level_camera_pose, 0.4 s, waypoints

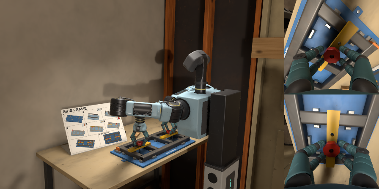R 199 601 1725, 0 100 -1, -77 1 64, 31, tips 20 -23 130, 19 24 131, -19 22 130, -19 -24 131. L -10 602 1504, 0 100 0, -99 0 15, 37, tips 19 26 131, 19 -27 131, -19 -27 131, -19 27 131. Base. Camera 1531, 0 19 98, 100 -1 0
R550650681500600499423501564031t500500500i500500500m500500500r500500500 L497650626500600500401500515037t500500500i500500500m500500500r500500500 B500500500

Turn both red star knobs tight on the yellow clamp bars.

R550650681500600499402500482024t499500501i500495500m500497501r500504500 L497650626500600500426500433026t500493500i500505500m500506500r500495500
